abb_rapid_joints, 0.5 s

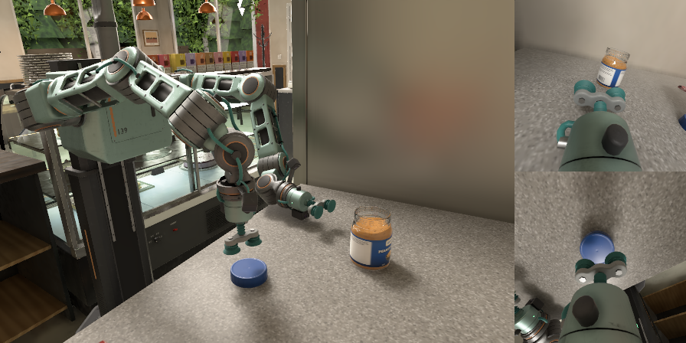R joints 107 -11 -39 48 -59 -41 -109, 703 -225 68, 5 0 -100, -39 -92 -2, 40. L joints 94 2 29 73 -24 59 129, 759 25 56, 97 -25 0, -25 -97 0, 40. Torso joints 662. Camera 1076 -688 419, -55 77 -32, 82 57 -5
T_ROB_R: MoveAbsJ [106.7,-11.4,-39.3,48.2,-59.4,-41.0,-109.5], vmax, fine, tool0;
T_ROB_R: g_MoveTo 40.0;
T_ROB_L: MoveAbsJ [93.6,1.9,29.4,73.0,-24.4,59.3,128.6], vmax, fine, tool0;
T_ROB_L: g_MoveTo 40.0;
Set_torso [662.0];

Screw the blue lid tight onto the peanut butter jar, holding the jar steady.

T_ROB_R: MoveAbsJ [106.7,-11.4,-39.2,48.1,-59.3,-41.1,-109.4], vmax, fine, tool0;
T_ROB_L: MoveAbsJ [90.7,0.3,33.8,63.5,-19.4,53.1,129.7], vmax, fine, tool0;
